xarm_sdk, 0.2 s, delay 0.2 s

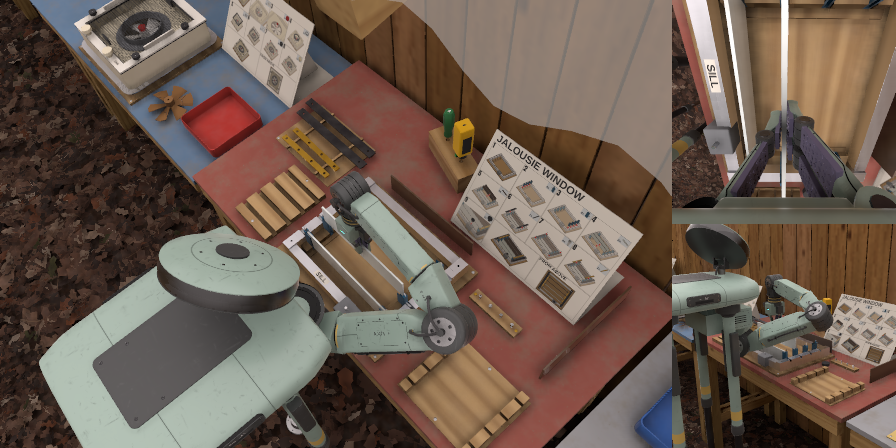R 475 85 126, 0 0 -100, 100 1 0, 4. Base. Camera 57 -599 1520, 25 47 -85, 77 -63 -12
arm.set_servo_cartesian([475.2, 84.8, 126.3, 179.9, 0.2, 90.4])
arm.set_gripper_position(30)
base.move(0.0, 0.0, 0.0)

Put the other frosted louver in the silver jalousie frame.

arm.set_servo_cartesian([474.7, 85.1, 116.5, 179.8, 0.1, 90.5])
arm.set_gripper_position(0)
base.move(-0.1, -0.1, 0.0)
